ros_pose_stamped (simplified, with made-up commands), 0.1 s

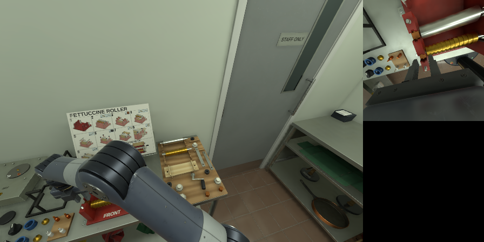R 383 480 143, 0 0 -100, 0 -100 0, 28. Base. Camera 25 134 749, 78 -20 -59, -25 -97 0
pose: {position: {x: 0.3828, y: 0.4803, z: 0.1426}, orientation: {x: -1.000, y: 0.001, z: 0.001, w: 0.002}}
gripper: {position: 0.0279}
base: {forward: 0.0000, left: 0.0000, turn_left: 0.000}

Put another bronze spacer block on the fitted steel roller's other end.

pose: {position: {x: 0.3796, y: 0.4586, z: 0.1588}, orientation: {x: -0.999, y: 0.049, z: 0.002, w: 0.001}}
base: {forward: 0.0001, left: 0.0001, turn_left: 0.000}
